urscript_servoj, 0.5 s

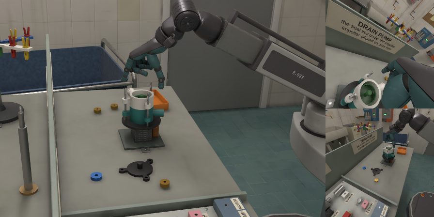R joints -14 117 118 -21 -86 33, 674 101 187, 0 0 -100, 92 -39 0, 66, tips 15 -9 122, 16 103 119, 6 41 94, -9 32 78, -18 32 70. Torso joints 474. Base. Camera 734 1309 667, -9 -90 -42, -100 8 4
servoj([-0.2459, 2.0455, 0.118, -0.3727, -1.5058, 0.5674])
rq_move(74)
set_thumb([0.015, -0.009, 0.122])
set_index([0.016, 0.103, 0.119])
set_middle([0.006, 0.041, 0.094])
set_ring([-0.009, 0.032, 0.078])
set_little([-0.018, 0.032, 0.070])
set_torso([0.474])
set_base([0.000, 0.000, 0.0000])

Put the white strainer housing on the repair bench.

servoj([-0.2440, 2.0290, 0.113, -0.3720, -1.4897, 0.5717])
rq_move(96)
set_thumb([0.015, -0.004, 0.122])
set_index([0.015, 0.099, 0.120])
set_middle([0.006, 0.037, 0.087])
